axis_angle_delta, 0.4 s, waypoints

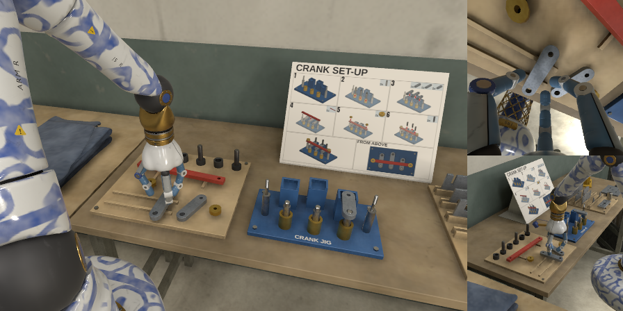R 427 23 48, 0 1 -100, 1 -100 -1, 35, tips 0 -43 146, 14 8 147, -15 9 146. Base. Camera -106 -269 537, 81 20 -54, 24 -97 0

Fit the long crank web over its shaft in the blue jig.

position: 0.0 0.0 -0.7; gripper: 3.5; thumb: 0.0 0.0 0.0; index: 0.0 0.0 0.0; middle: 0.0 0.0 0.0
base: 0.0 0.0 0.0
